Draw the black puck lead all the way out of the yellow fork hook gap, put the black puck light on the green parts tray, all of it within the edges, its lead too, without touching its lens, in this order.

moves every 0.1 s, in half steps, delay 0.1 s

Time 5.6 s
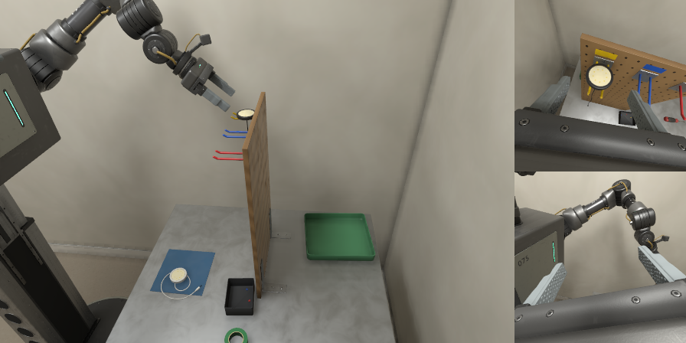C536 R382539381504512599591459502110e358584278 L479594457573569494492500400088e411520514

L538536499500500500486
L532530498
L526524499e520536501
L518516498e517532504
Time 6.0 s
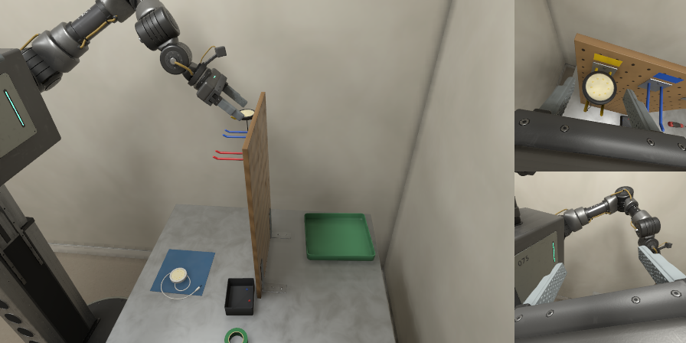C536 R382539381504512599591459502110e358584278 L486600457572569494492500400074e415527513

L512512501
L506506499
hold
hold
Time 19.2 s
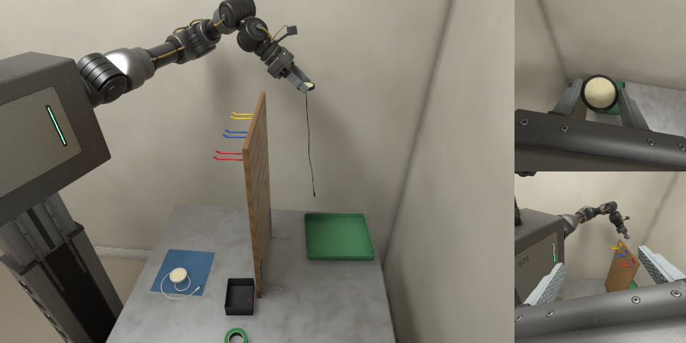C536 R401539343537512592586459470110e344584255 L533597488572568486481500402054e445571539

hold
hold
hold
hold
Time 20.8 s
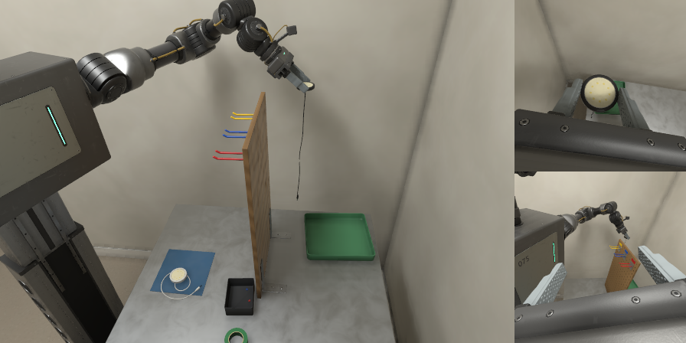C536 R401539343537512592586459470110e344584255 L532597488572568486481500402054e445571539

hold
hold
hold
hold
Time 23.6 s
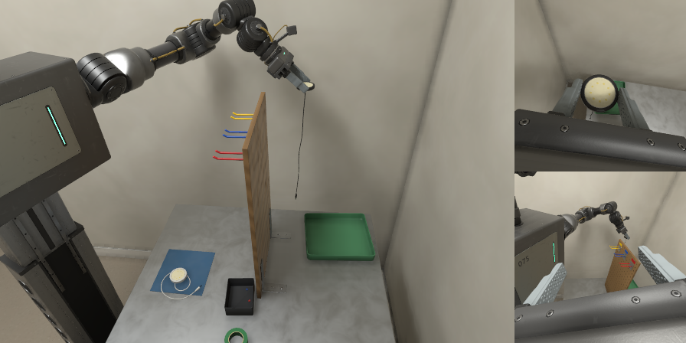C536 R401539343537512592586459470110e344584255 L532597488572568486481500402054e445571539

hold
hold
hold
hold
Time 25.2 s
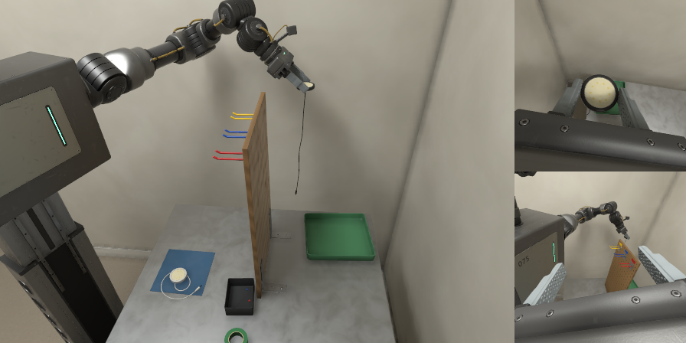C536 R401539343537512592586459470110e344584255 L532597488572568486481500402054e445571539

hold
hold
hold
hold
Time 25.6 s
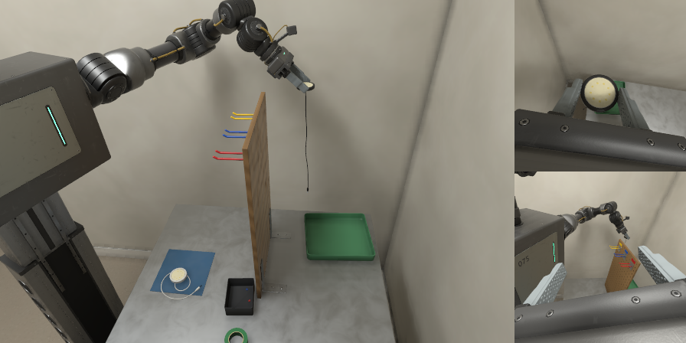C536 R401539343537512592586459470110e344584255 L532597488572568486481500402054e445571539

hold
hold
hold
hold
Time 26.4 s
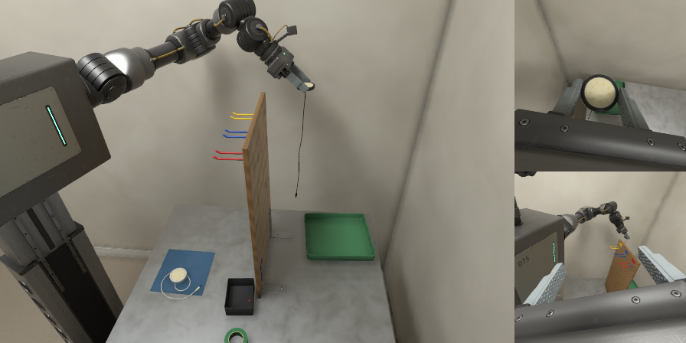C536 R401539343537512592586459470110e344584255 L533597486571568483477500403054e446570538

L528506432500532500500
L528508423499536498500
L525510422499538498500
L521510422499538498500
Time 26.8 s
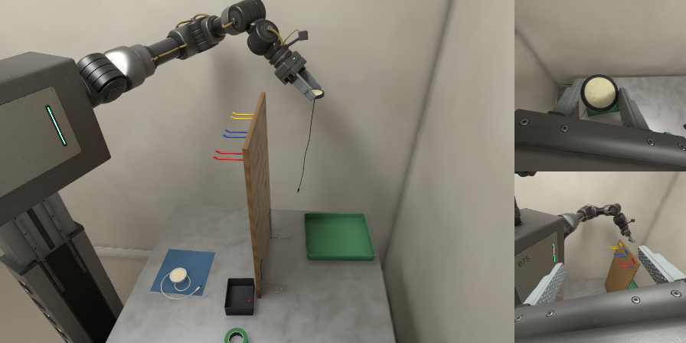C536 R401539343537512592586459470110e344584255 L539598472566568468456500410054e451564534

L517508419500538500500
L507508418500538500500
L497508416498538501500
L489510416497538499500
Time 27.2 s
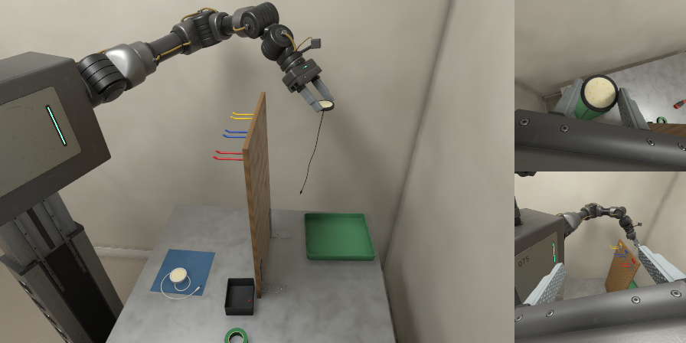C536 R401539343537512592586459470110e344584255 L542601455554569452433500426054e458558527

L482508421499536498500
L479508428500534500500
L480506438498530501500
L485506454498522501500
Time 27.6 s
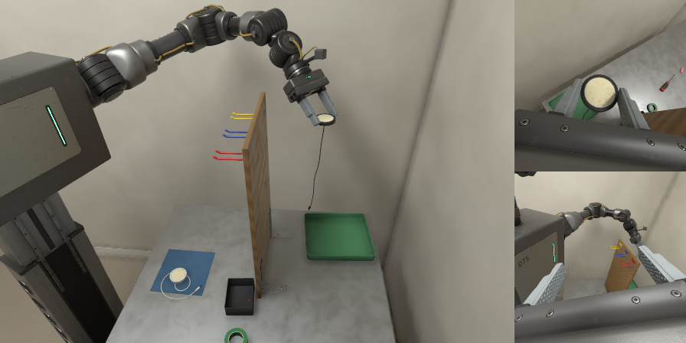C536 R401539343537512592586459470110e344584255 L538602439540568439417500445054e463556521

L488504468500516500500
L494502483
L496500493
hold
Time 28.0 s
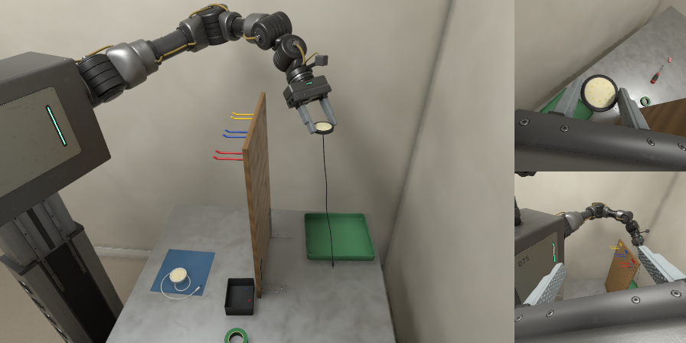C536 R401539343537512592586459470110e344584255 L536603433534568436412500453054e465555519

hold
hold
hold
L501500502
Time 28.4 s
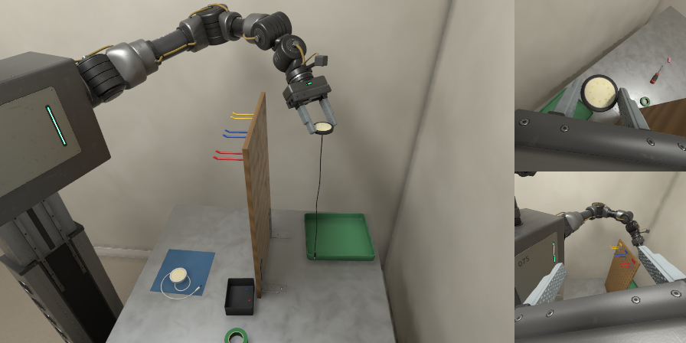C536 R401539343537512592586459470110e344584255 L536603433534568436412500453054e465555519

hold
L499498503
hold
hold
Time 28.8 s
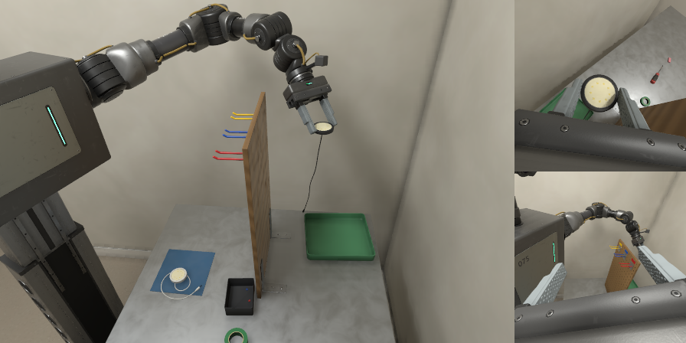C536 R401539343537512592586459470110e344584255 L536603433534568436412500453054e465555519

hold
hold
hold
L500500500
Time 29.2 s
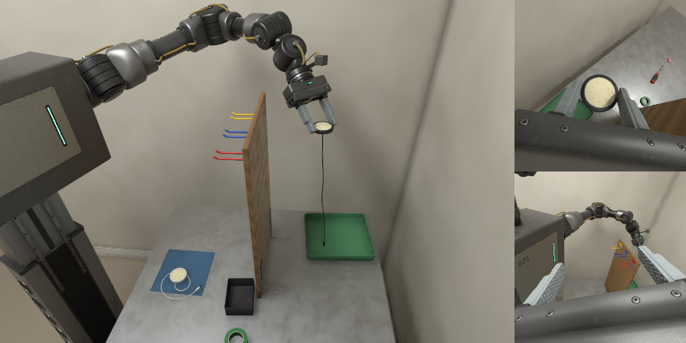C536 R401539343537512592586459470110e344584255 L536603433534568436412500453054e465555519

hold
R500504500 L500498500
R500512500e500512500 Le497502499
R500520500e502520499 Le497510499
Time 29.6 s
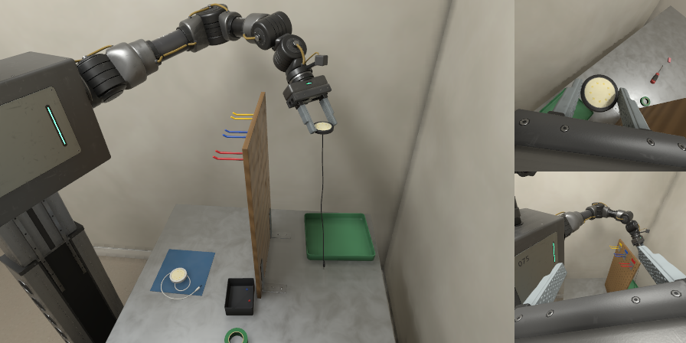C536 R401540343537512592586459470110e344585255 L536603433534568436412500453054e465555519

R500526500e503528501 Le499518498
R500532500e500532500 Le499520498
R500538500e500538500 Le498522496
R497540499e500540500 Le498524496
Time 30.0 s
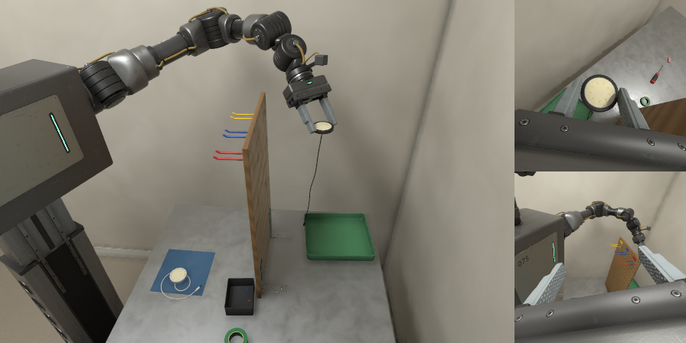C536 R401546343537512592586459470110e344592255 L536603433534568436412500453054e464559519

R497536499e502538499 Le500522496
R500534500e500534500 Le500520496
R500528500e500528500 Le500516496
R500520500e500520500 L500500500e498512496
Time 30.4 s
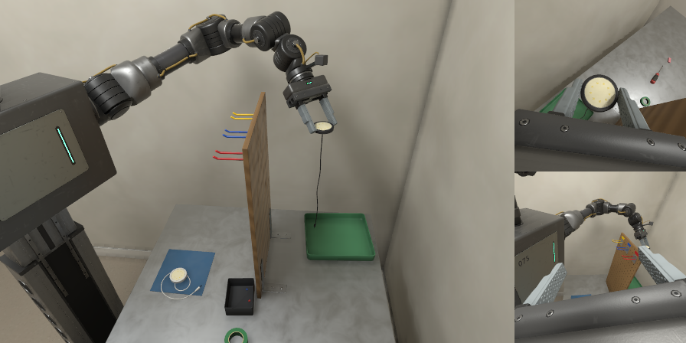C536 R401554343537512592586459470110e344599255 L536603433534568436412500453054e464564518

R498514501e500514500 L500502500
hold
hold
R500500500
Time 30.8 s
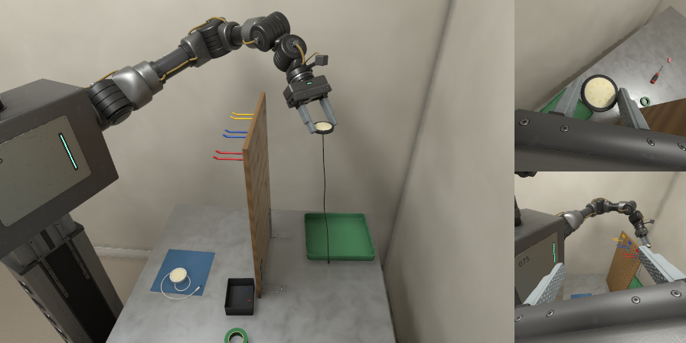C536 R401556343537512592586459470110e344600255 L536603433534568436412500453054e464564517

L500500500
hold
hold
hold
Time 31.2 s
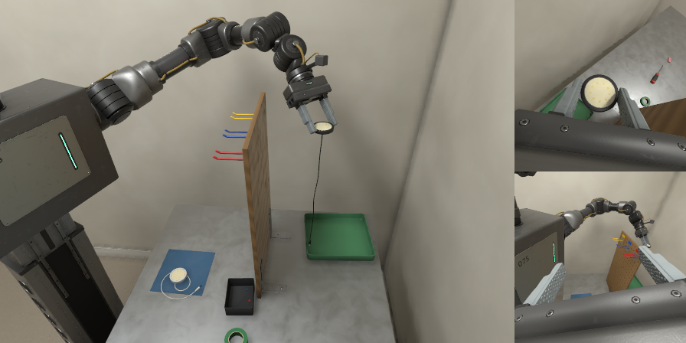C536 R401556343537512592586459470110e344600255 L536603433534568436412500453054e464564517

hold
hold
hold
hold
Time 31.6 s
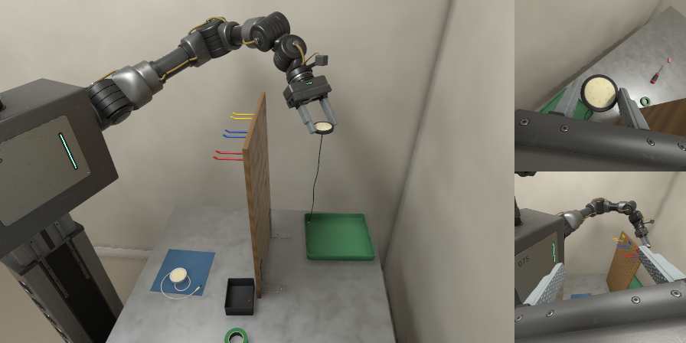C536 R401556343537512592586459470110e344600255 L536603433534568436412500453054e464564517

hold
hold
hold
hold
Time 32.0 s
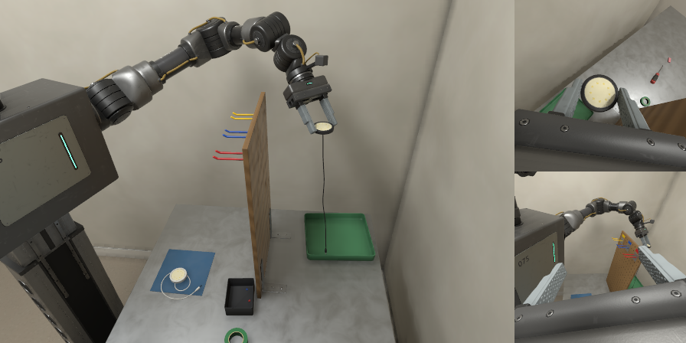C536 R401556343537512592586459470110e344600255 L536603433534568436412500453054e464564517

hold
hold
hold
hold
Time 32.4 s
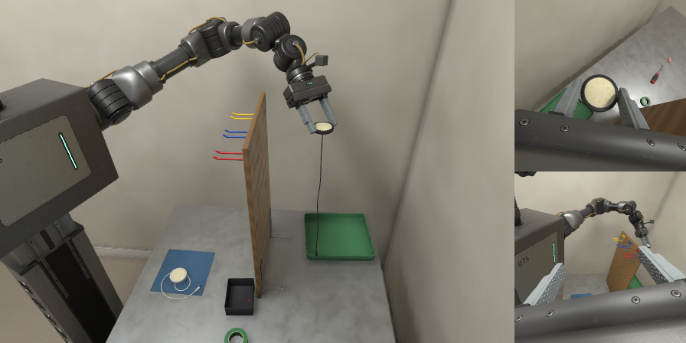C536 R401556343537512592586459470110e344600255 L536603433534568436412500453054e464564517

hold
hold
hold
hold
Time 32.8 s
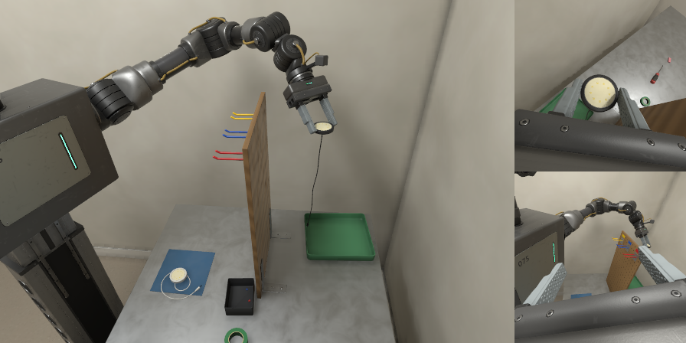C536 R401556343537512592586459470110e344600255 L536603433534568436412500453054e464564517

hold
hold
hold
hold
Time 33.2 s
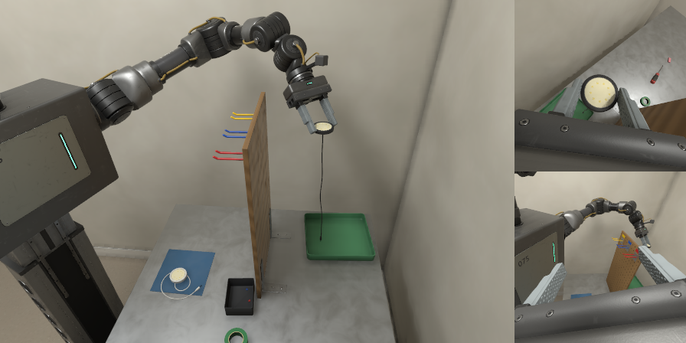C536 R401556343537512592586459470110e344600255 L536603433534568436412500453054e464564517

hold
hold
hold
hold
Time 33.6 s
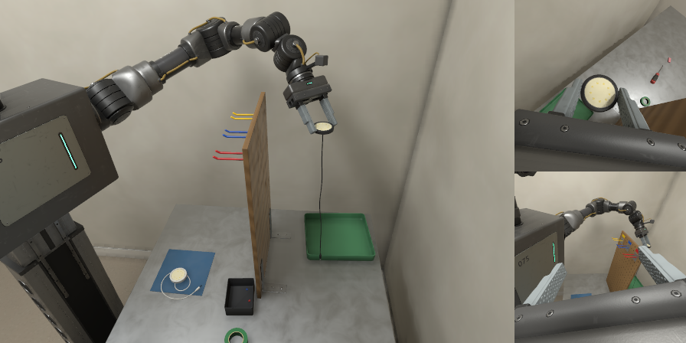C536 R401556343537512592586459470110e344600255 L536603433534568436412500453054e464564517

hold
hold
hold
hold
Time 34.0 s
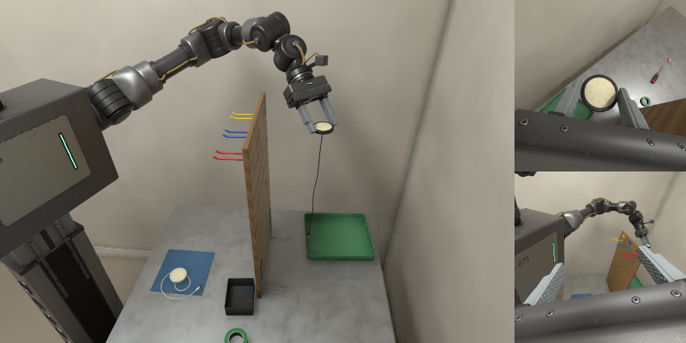C536 R401556343537512592586459470110e344600255 L536603433534568436412500453054e464564517

hold
hold
hold
hold
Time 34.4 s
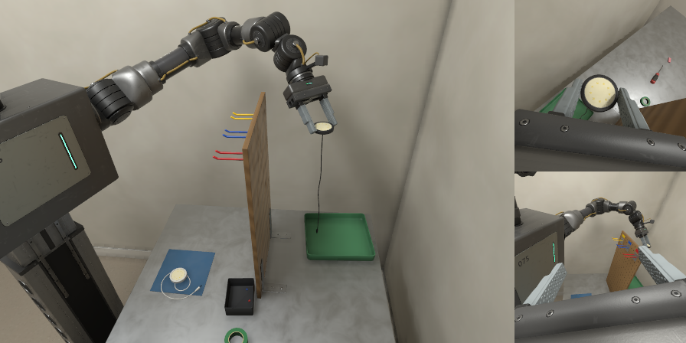C536 R401556343537512592586459470110e344600255 L536603433534568436412500453054e464564517

hold
hold
hold
hold
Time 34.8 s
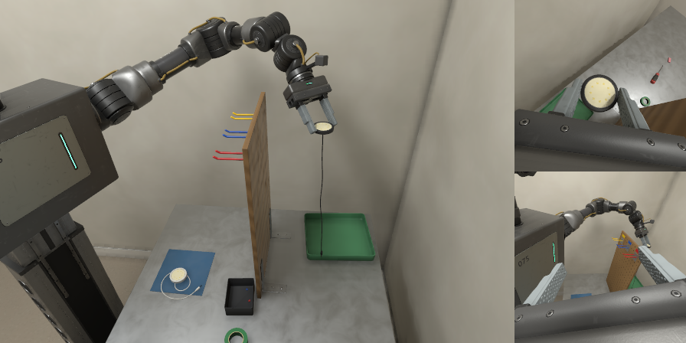C536 R401556343537512592586459470110e344600255 L536603433534568436412500453054e464564517

hold
hold
hold
hold
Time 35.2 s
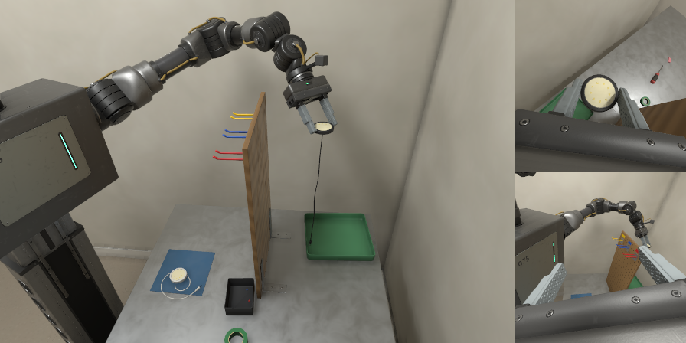C536 R401556343537512592586459470110e344600255 L536603433534568436412500453054e464564517

hold
hold
hold
hold
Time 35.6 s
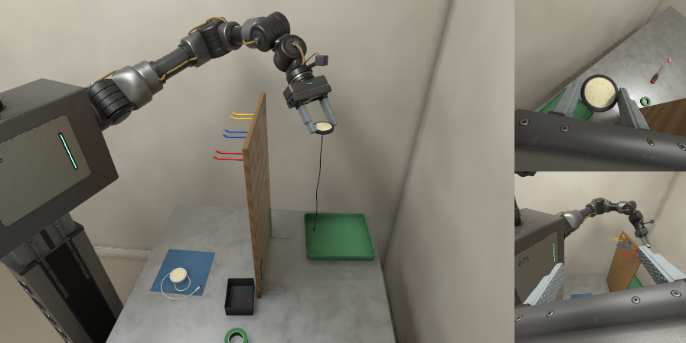C536 R401556343537512592586459470110e344600255 L536603433534568436412500453054e464564517

hold
hold
hold
hold
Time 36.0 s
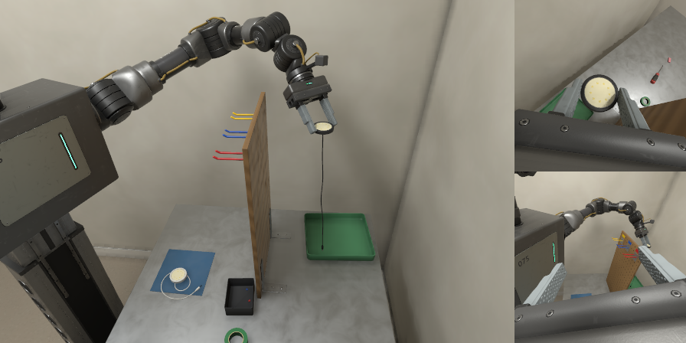C536 R401556343537512592586459470110e344600255 L536603433534568436412500453054e464564517

hold
hold
hold
hold
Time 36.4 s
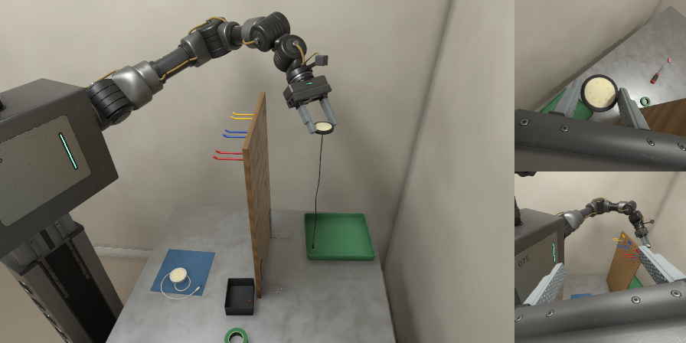C536 R401556343537512592586459470110e344600255 L536603433534568436412500453054e464564517

hold
hold
hold
hold
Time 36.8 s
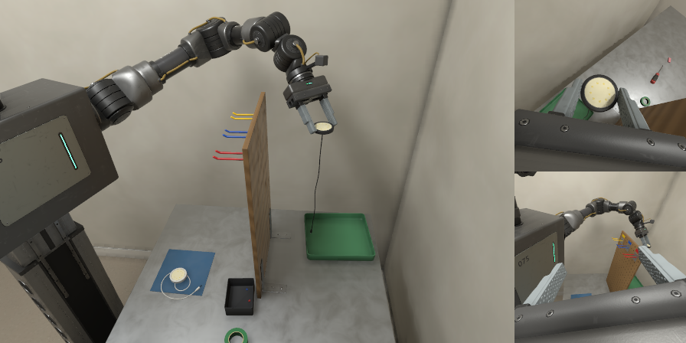C536 R401556343537512592586459470110e344600255 L536603433534568436412500453054e464564517

hold
hold
hold
hold
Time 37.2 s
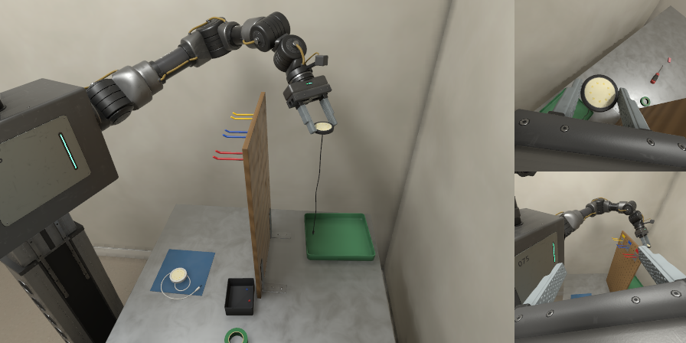C536 R401556343537512592586459470110e344600255 L536603433534568436412500453054e464564517

hold
hold
hold
hold
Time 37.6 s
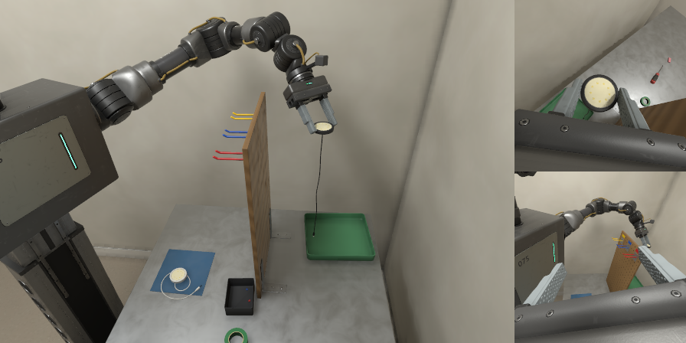C536 R401556343537512592586459470110e344600255 L536603433534568436412500453054e464564517

hold
hold
hold
hold
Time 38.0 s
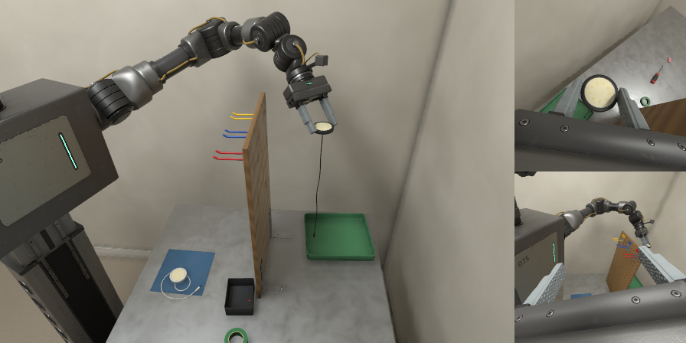C536 R401556343537512592586459470110e344600255 L536603433534568436412500453054e464564517

hold
hold
hold
hold
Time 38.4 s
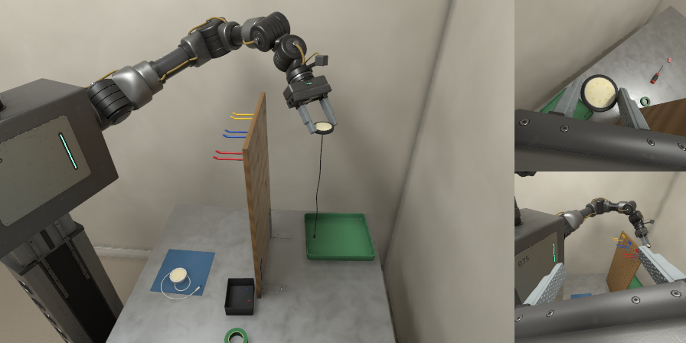C536 R401556343537512592586459470110e344600255 L536603433534568436412500453054e464564517

hold
hold
hold
hold
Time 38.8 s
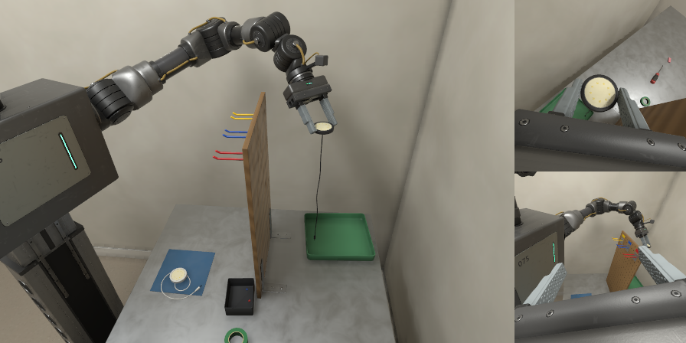C536 R401556343537512592586459470110e344600255 L536603433534568436412500453054e464564517

hold
hold
hold
hold
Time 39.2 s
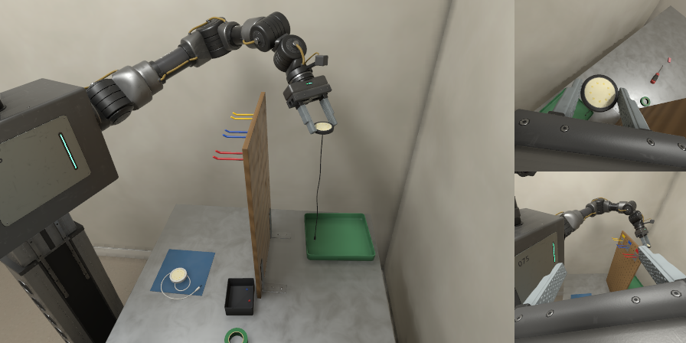C536 R401556343537512592586459470110e344600255 L536603433534568436412500453054e464564517

hold
hold
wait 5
L500504500
L503526501
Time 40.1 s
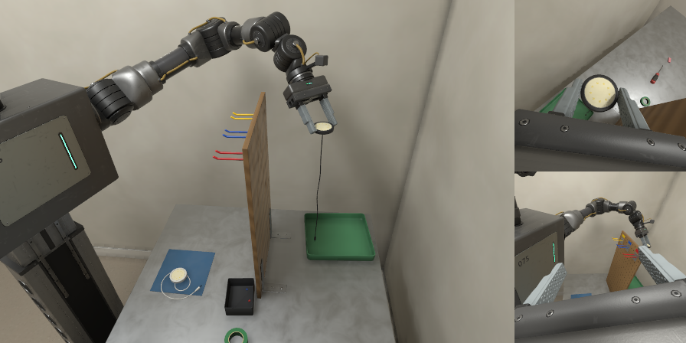C536 R401556343537512592586459470110e344600255 L536603433534568436412500453054e464564517

L511550499
L533548494
L555530490
L575520489
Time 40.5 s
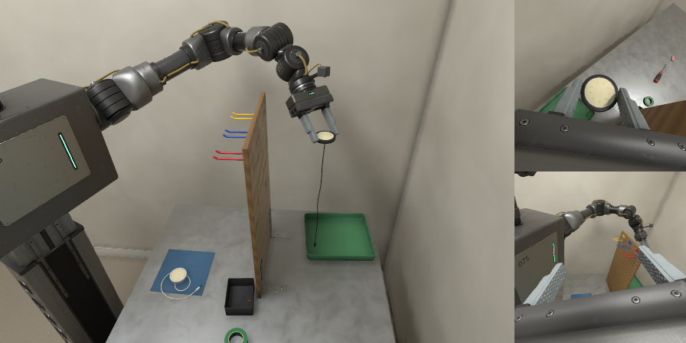C536 R401556343537512592586459470110e344600255 L541611432534568435412500453054e468567514

L588522491
L591534498499500498500
L585548504
L568560510
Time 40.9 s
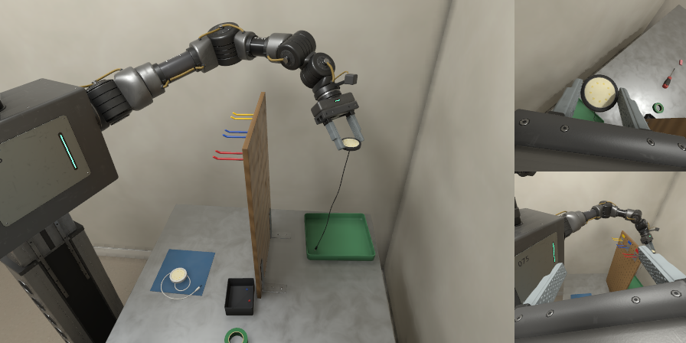C536 R401556343537512592586459470110e344600255 L559618431534568435411500454054e477568500

L547566512
L516570514
L492570515
L474572524
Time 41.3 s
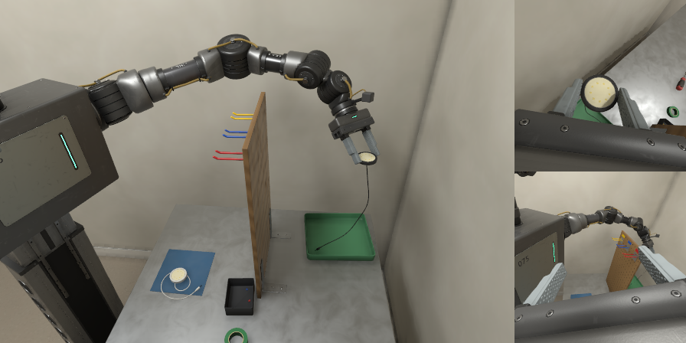C536 R401556343537512592586460470110e344600255 L567632433534568435412500453054e479576497

L465578533
L461580542
L458580546
L453580544
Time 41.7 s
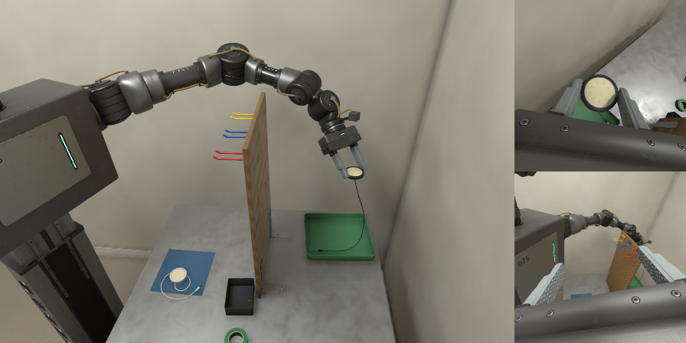C536 R401556343537512592586459470110e344600255 L560648441535568435412500453054e475584507

L450582539e474528542
L448584534
L448582526
L450582517
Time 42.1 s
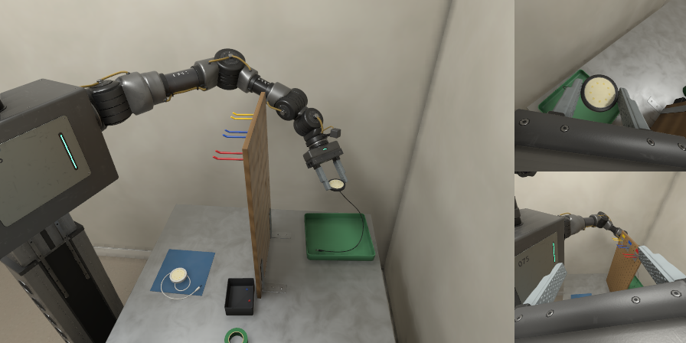C536 R401556343537512592586459470110e344600255 L549666448534568435412500453054e470590515

L455578505
L461578495
L469578491
L478578489
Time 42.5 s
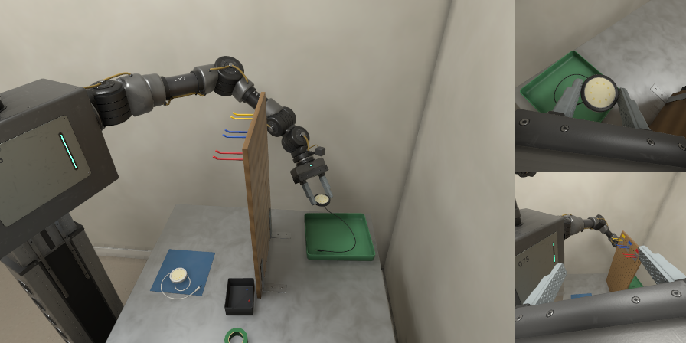C536 R401556343537512592586459470110e344600255 L541682449534568435412500453054e469598515

L487576488
L501574493
L514574497
L524570499
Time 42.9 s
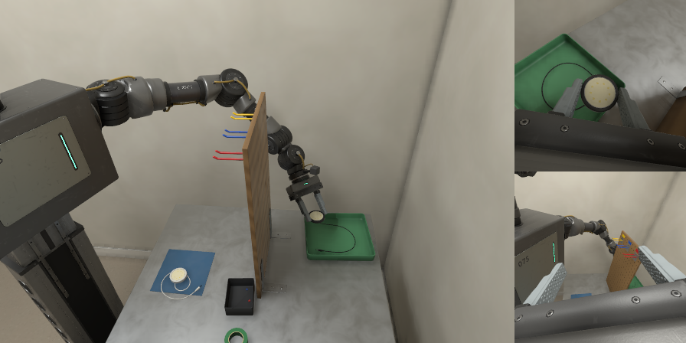C536 R401556343537512592586459470110e344600255 L539698447534568435412500453054e472608508

L531566500
L533558499
L530552498
L522544500
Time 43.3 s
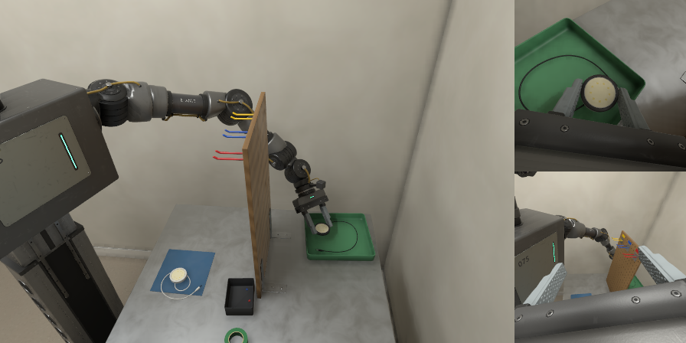C536 R401556343537512592586459470110e344600255 L545712447534568435411500454054e474621497

L512538501
L505528502
L500520500
hold
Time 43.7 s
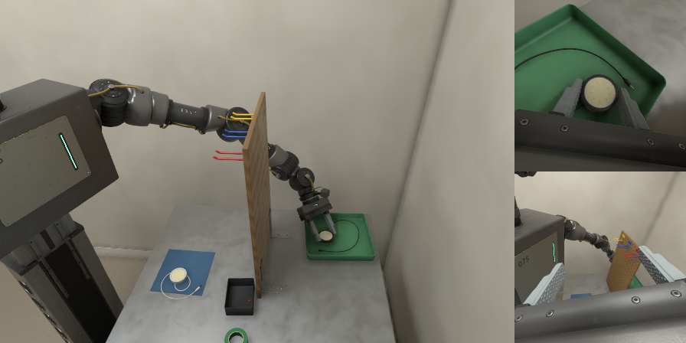C536 R401556343537512592586459470110e344600255 L548719447534568435412500453054e473629491

hold
hold
L501500502500500500515
hold
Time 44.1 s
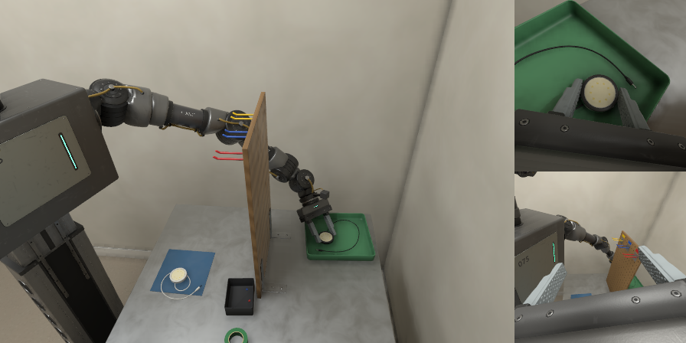C536 R401556343537512592586459470110e344600255 L548720447534568435412500453054e473629490

hold
hold
L498494501
L499482503
